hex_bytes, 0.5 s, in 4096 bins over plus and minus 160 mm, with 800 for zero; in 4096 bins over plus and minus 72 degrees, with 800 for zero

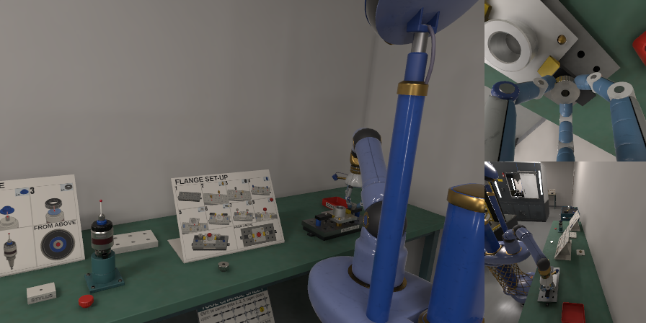R 522 537 1537, -1 100 2, 73 -1 69, 28, tips 0 -22 145, 19 11 146, -19 12 146. Base. Camera 641, 1 23 97, 100 -5 0

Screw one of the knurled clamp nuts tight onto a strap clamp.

8077FC8068037FAE56E81800800800800800800800800800800800800
